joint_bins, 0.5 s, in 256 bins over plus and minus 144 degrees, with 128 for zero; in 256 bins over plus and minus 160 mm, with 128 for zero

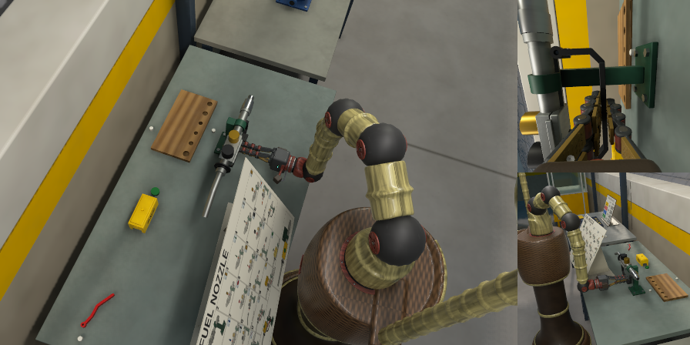R joints 65 67 50 63 120 89 -90, 492 -411 82, 100 -8 -1, -1 0 -100, 7. Torso joints 424. Base. Camera 366 435 1556, 2 -46 -89, -97 -23 9

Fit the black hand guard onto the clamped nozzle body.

127 128 128 128 129 128 129 32 128 128 128 128
